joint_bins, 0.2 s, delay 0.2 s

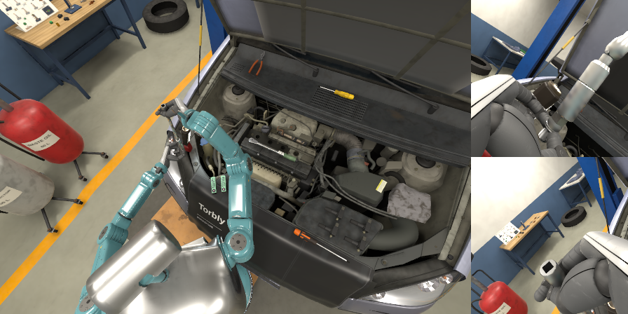R joints 91 25 -17 99 53 -95 101, 565 -147 1404, 37 88 -29, 89 -43 -14, 0, tips 8 54 117, 19 38 119, 6 46 61. L joints 65 6 -63 71 50 -11 80, 607 -168 1071, -2 -99 -16, -99 4 -13, 2, tips 19 -34 106, 19 -57 107, 7 -45 63. Torso joints 303. Base. Camera -35 -241 2006, 46 -13 -88, -38 -92 -7

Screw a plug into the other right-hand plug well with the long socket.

135 128 125 123 132 118 128 1 128 128 128 128 128 128 128 128 128 128 129 127 128 127 129 127 0 128 128 128 128 128 128 128 128 128 128 128 128 128
